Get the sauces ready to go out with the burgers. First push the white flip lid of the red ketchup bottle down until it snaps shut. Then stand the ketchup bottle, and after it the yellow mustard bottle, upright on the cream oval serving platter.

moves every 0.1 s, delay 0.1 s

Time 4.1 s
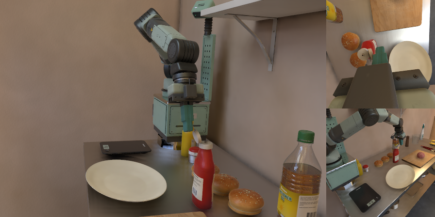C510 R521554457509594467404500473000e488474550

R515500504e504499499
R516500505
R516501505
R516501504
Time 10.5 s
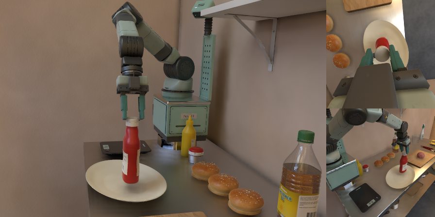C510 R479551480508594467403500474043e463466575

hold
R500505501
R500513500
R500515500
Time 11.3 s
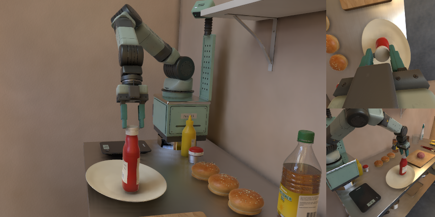C510 R479559481508594467403500475043e462468573

R500500500
hold
hold
hold
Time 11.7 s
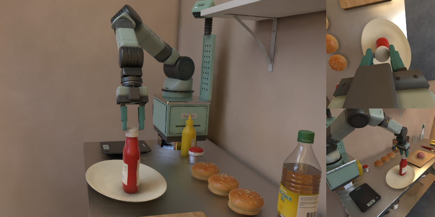C510 R479560480508594467403500475043e462469572

hold
R500500500500500500517
hold
hold
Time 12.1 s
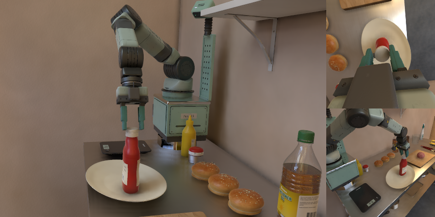C510 R479560480508594467403500475043e462469572

hold
hold
hold
hold
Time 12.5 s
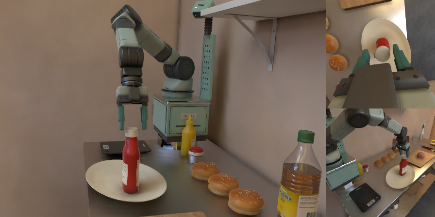C510 R479560480508594467403500475060e462469572

hold
hold
R500488500e498497505
R502476503
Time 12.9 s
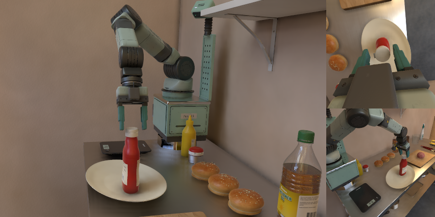C510 R479559481509594467403500475060e462469572

R508474515504502501500
R517480529508504502485
R523491540510505502500
R527500547512505502500
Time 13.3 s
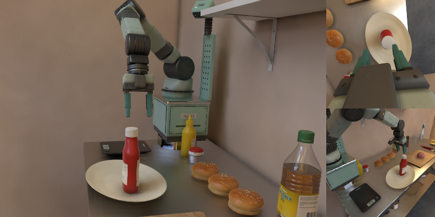C510 R484550489506596474402500478050e465461577

R528505549513505502500
R529504550513505502500e517481508
R530504551513505502500e516483508
R529504549513505502500
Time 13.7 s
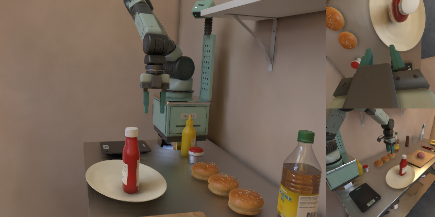C510 R496551510501600491401500486045e473451581

R529504549513505501500
R529504550513506501500
R530504551514506500500
R530503550514505500500
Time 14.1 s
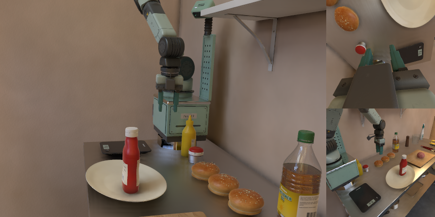C510 R509553531499600509400499494045e481445584

R530503549513505500500e510495500
R531503549513505500500e509496499
R530502549513505500500e508498497
R529502548513505499500
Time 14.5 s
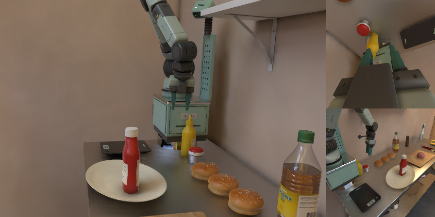C510 R521554552500596528400499501045e486442584

R525502542511505499500
R520502532509504499500
R512501518505502499500
hold
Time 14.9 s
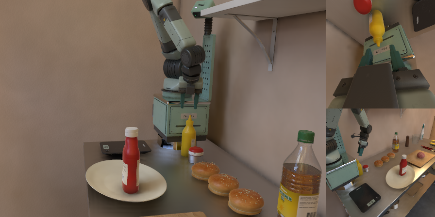C510 R531555568503591542400499508045e489441582

hold
hold
hold
R502508502
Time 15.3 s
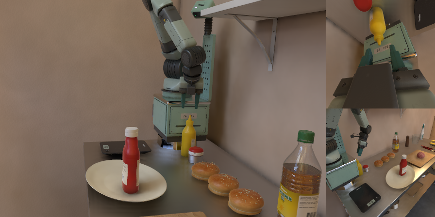C510 R531555569503591542400500508045e489442582

R503518505
R503525508
R503527509
R503526510
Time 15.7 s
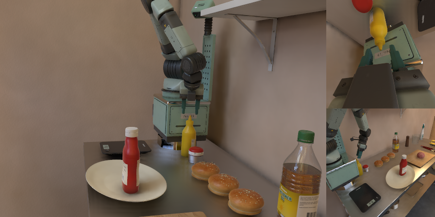C510 R533563571503591542400500508045e489445577

R502524511
R501521510
R501517508
R500510504
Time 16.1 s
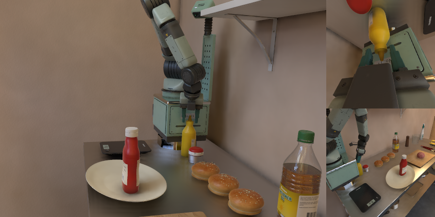C510 R533572575503591542400500508045e491450568

hold
hold
R500500500500500500496
hold
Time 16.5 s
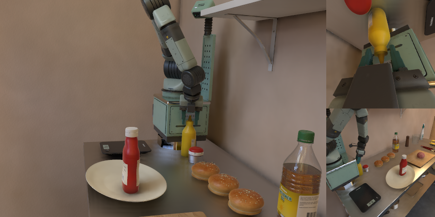C510 R533574576503591542400500508045e491452566

hold
R501500500500500500496
hold
R500500500500500500496
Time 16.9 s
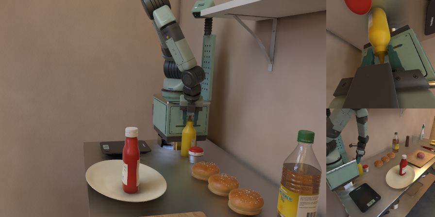C510 R533575576503591542400500508037e491452566

hold
R500500500500500500496
hold
hold
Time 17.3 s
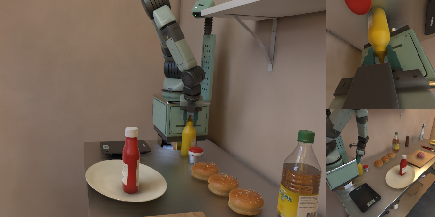C510 R533575576503591542400500508033e491452566

hold
hold
R500488500
R499475500e493485522
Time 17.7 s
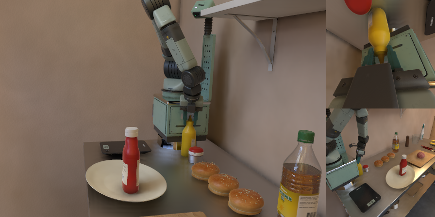C510 R533574576503591542400500508033e491452566

R497463497500501500500
R493457493500503500500
R483466481500507500500
R472481470500510500500
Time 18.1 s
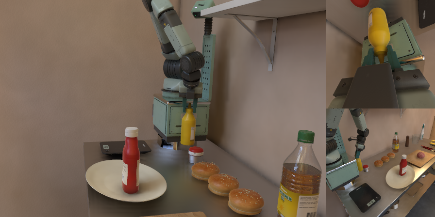C510 R531558574505591542401500511033e489443580

R464493463501513500500
R462498461500514500500
R460500459500515500500e476515497
R461500459500514500500e476517495
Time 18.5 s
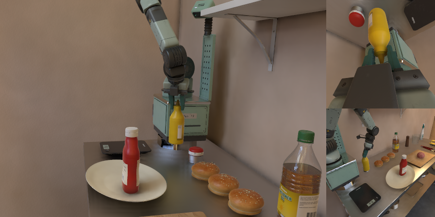C510 R516555559513591540404500530033e482444585

R460500458500515500500e478518493
R461500459500514501500e482518492
R460500458500515501500
R461500458499515500500
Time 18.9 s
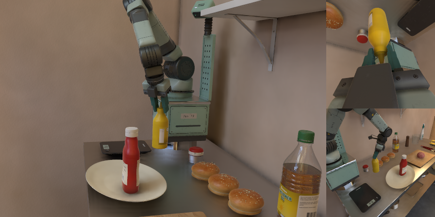C510 R499556541521590537413500549033e472451582

R461500459499515500500
R461500459500514500500
R462499458500514500500
R462500458500514500500
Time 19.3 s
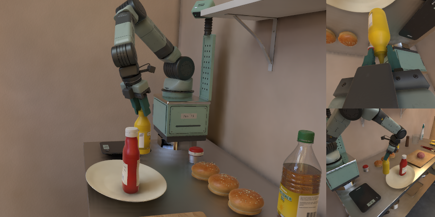C510 R483556524529590532426500567033e466460577

R463504460499514501500
R468509466499512501500
R478518476500508500500e492531485
R488524486500505500500
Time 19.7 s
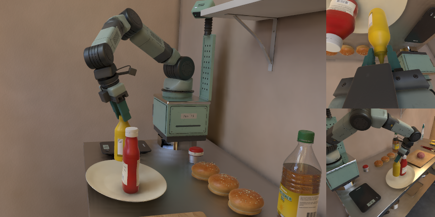C510 R468558508533591525440500580033e463473568

R496518494
hold
hold
hold
